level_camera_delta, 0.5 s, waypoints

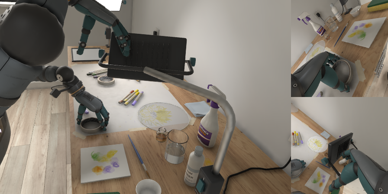R -100 184 578, 0 100 0, 95 0 30, 96, tips 15 -12 123, 21 106 124, 4 106 125, -13 107 122, -28 104 102. L -173 537 716, 0 100 0, -98 0 21, 90, tips 15 7 124, 21 -103 125, 4 -93 125, -13 -93 122, -28 -90 109. Camera 1292, 4 48 88, 100 -8 0

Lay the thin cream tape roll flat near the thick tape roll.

R501500500 L504470508500500500475t500482502i500509503m501506500r500499500l500495498
